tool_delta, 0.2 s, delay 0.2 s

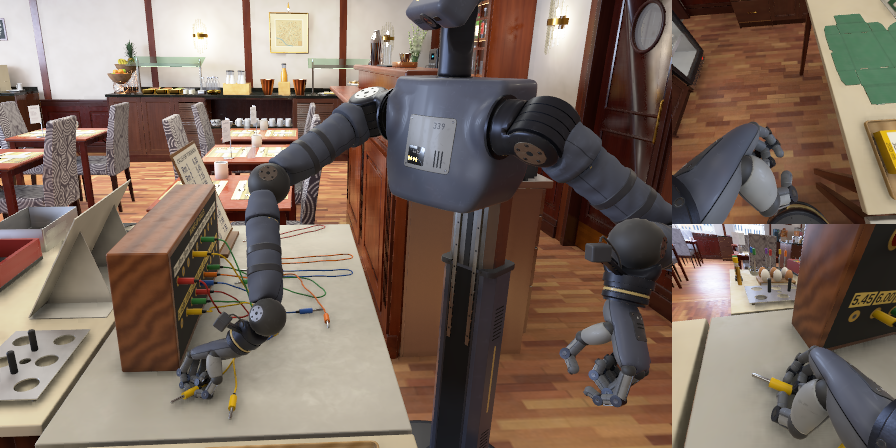R -278 638 845, -29 86 -43, -83 0 55, 4, tips 18 33 106, 18 60 107, 7 43 74, -10 40 66, -21 39 59. L 354 446 628, -53 82 21, -32 -42 85, 11, tips 18 -29 107, 18 -66 107, 6 -43 74, -10 -41 66, -21 -39 60. Camera 635, 0 31 95, 100 -1 0

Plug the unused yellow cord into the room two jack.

R499500502500500500496t501516492i503484491m500500497r500500497l500500497 L500500500500500500501t500500500i500501500m500500500r500500500l500500500
